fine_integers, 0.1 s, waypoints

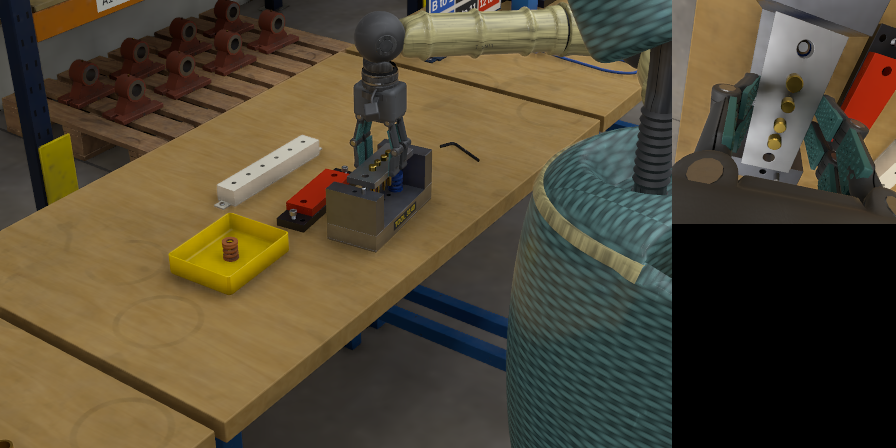R 708 -166 123, 0 0 -100, 95 32 0, 56. Base. Camera -605 1041 1051, 66 -55 -51, -65 -76 -3
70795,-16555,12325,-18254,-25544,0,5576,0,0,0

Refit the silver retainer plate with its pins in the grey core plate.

70708,-16532,11778,-18054,-25657,-37,4587,-3,-1,-7
